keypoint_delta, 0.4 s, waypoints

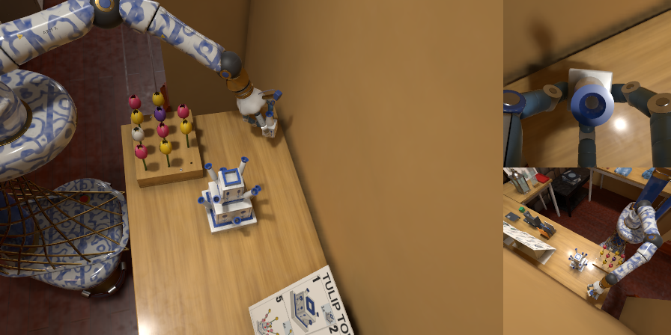R 127 956 729, 50 86 -10, -60 26 -76, 28, tips 0 -26 145, 22 18 145, -10 6 140. Base. Camera 1794, 8 86 51, 100 -9 0

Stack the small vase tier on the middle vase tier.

R480414451489505503512497520t500522489i476475483m513493491 B500500500
